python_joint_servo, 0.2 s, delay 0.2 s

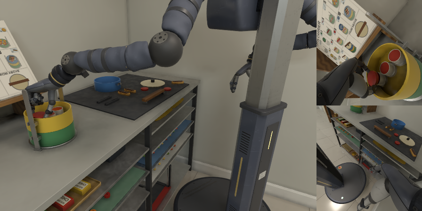R joints -52 30 1 130 49 -63 -34, 118 -201 879, -38 7 -92, 63 74 -21, 96, tips 15 -12 123, 21 106 124, 4 106 125, -13 107 122, -28 104 102. L joints -36 39 43 85 23 -39 12, 239 755 925, -12 34 -93, -77 -62 -13, 26, tips 15 -19 124, 15 -75 125, 7 -45 63, -10 -42 56, -22 -42 51. Torso joints 868. Base. Camera -576 800 1253, 77 -51 -39, -55 -84 0
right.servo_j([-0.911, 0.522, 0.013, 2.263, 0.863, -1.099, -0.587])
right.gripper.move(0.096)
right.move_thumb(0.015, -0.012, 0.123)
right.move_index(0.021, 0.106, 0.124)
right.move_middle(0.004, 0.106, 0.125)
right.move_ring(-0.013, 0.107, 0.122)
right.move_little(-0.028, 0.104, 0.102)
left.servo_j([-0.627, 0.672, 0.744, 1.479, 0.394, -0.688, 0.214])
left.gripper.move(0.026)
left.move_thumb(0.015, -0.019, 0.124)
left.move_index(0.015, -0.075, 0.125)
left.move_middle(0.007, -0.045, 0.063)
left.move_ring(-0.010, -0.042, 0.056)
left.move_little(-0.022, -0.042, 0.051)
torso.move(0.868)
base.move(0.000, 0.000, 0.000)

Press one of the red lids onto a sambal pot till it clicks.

left.servo_j([-0.614, 0.658, 0.736, 1.468, 0.372, -0.666, 0.218])
left.gripper.move(0.011)
left.move_thumb(0.015, -0.031, 0.122)
left.move_index(0.016, -0.064, 0.123)
left.move_middle(0.007, -0.044, 0.063)
left.move_ring(-0.011, -0.042, 0.056)
left.move_little(-0.021, -0.041, 0.051)
